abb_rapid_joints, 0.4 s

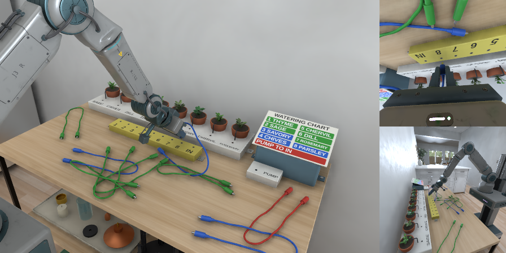R joints 13 43 2 107 -4 -12 1, 689 -126 71, 66 -11 -74, 16 99 0, 12. Torso joints 428. Base. Camera -76 -588 625, 75 42 -51, 51 -86 4
MoveAbsJ [13.2,42.6,1.7,107.5,-4.0,-12.0,1.0], vmax, fine, tool0;
g_MoveTo 12.3;
Set_torso [427.7];
Set_base [0.0,0.0,0.0];

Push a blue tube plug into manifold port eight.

MoveAbsJ [13.3,42.6,1.8,107.4,-4.0,-11.9,1.0], vmax, fine, tool0;
g_MoveTo 0.0;
